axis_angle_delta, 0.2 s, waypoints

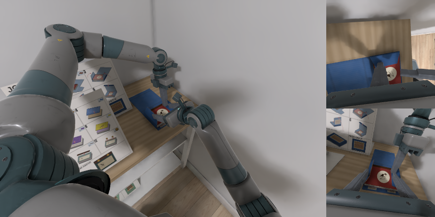R 525 301 76, 30 76 -58, 95 -31 8, 89. L 610 339 37, -6 -20 -98, -31 -93 21, 0. Base. Head 32 46. Camera 122 45 586, 59 37 -72, 53 -85 0

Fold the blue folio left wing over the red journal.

right position: 2.3 -0.8 -4.0; rotation: 0.27 0.96 -0.09 4.6; gripper: 8.9
left position: -0.1 0.1 -0.5; rotation: 0.77 0.62 0.16 0.2; gripper: 0.0
base: 0.0 0.0 -0.1
head: -0.6 0.0
